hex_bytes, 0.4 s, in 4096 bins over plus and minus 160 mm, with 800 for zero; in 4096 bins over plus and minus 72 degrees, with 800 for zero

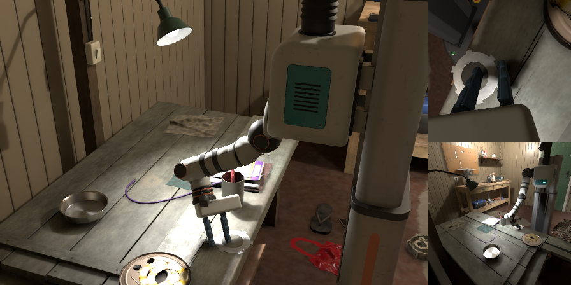R 1 835 1044, 23 77 -60, -93 0 -36, 37. Camera 851, 0 45 90, 100 0 0

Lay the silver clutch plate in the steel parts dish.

8017BC801802803803FF7
